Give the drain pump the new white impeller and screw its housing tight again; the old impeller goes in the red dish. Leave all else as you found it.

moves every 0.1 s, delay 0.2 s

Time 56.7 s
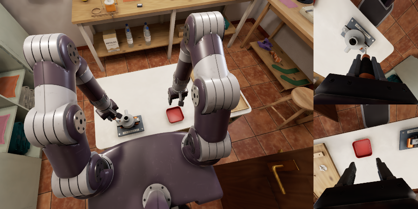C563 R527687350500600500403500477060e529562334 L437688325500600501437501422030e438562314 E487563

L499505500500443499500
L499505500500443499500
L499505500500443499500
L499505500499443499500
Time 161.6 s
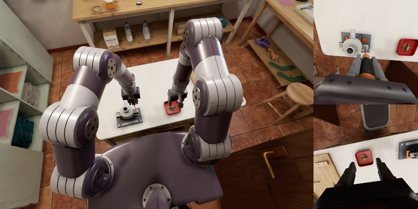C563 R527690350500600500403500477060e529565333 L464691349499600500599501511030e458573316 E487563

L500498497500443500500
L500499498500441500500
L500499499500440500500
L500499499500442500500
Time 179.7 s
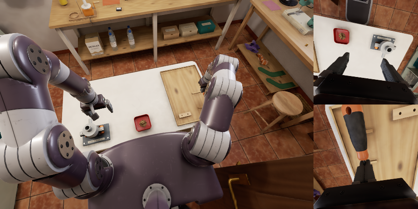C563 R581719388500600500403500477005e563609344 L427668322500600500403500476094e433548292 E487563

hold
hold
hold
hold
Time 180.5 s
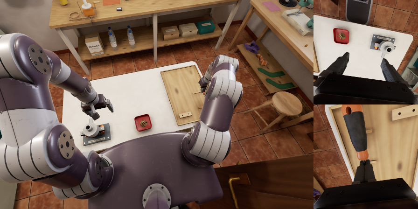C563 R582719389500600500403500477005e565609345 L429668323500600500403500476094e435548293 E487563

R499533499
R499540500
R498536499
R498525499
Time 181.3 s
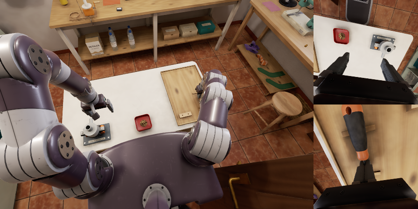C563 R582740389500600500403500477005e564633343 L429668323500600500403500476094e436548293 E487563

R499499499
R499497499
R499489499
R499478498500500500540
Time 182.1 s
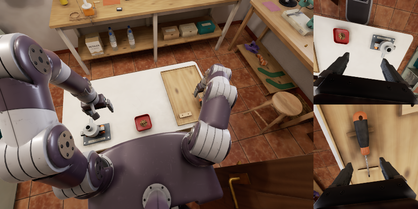C563 R582730388501600501403501477088e564623344 L429668323500600500403500476094e436548293 E487563

R501459488
R501472491
R500486495499500500500
R500495498
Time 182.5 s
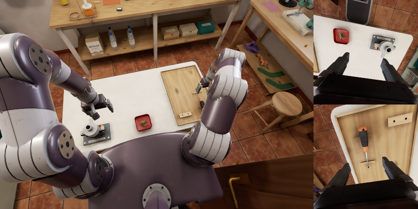C563 R583710385500600501403500477094e566600344 L429668323500600500403500476094e436548293 E487563

hold
hold
hold
hold
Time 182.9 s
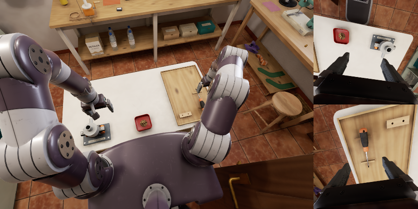C563 R583708384500600500403500477094e566596343 L429668323500600500403500476094e436548293 E487563

hold
hold
hold
hold
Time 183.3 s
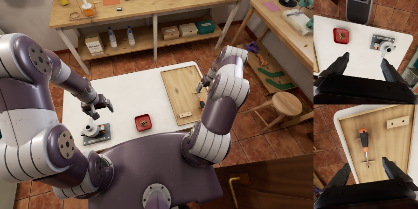C563 R583708384500600500403500477094e566596343 L429668323500600500403500476094e436548293 E487563

hold
hold
hold
hold
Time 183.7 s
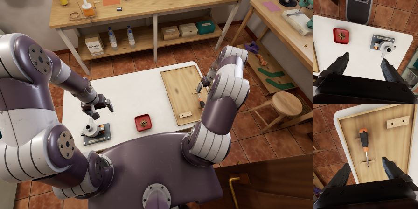C563 R583708384500600500403500477094e566597343 L429668323500600500403500476094e436548293 E487563

done
